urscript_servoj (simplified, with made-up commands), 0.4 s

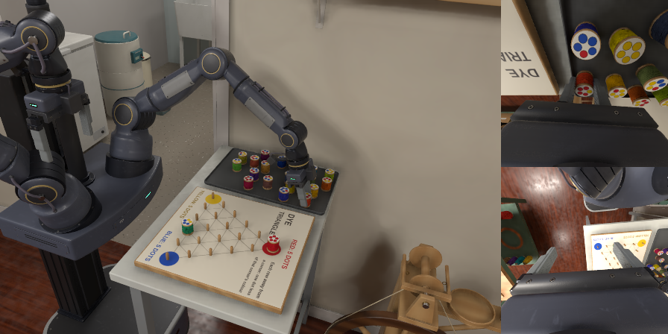R joints -40 -21 -5 101 -20 111 29, 220 -240 371, 0 0 -100, 0 100 0, 110. L joints 0 54 -2 68 -23 42 5, 664 211 30, 30 -3 -95, 12 99 0, 32. Torso joints 522. Base. Camera 813 -786 791, -27 79 -55, 94 35 4
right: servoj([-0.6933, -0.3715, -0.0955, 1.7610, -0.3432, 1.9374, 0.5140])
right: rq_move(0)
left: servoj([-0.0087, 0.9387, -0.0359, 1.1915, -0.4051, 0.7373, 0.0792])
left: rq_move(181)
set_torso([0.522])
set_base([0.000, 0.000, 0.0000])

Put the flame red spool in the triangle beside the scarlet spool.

left: servoj([-0.0679, 0.8453, -0.0309, 1.1859, -0.3922, 0.8505, 0.0955])
left: rq_move(199)
set_base([0.000, 0.000, -0.0001])
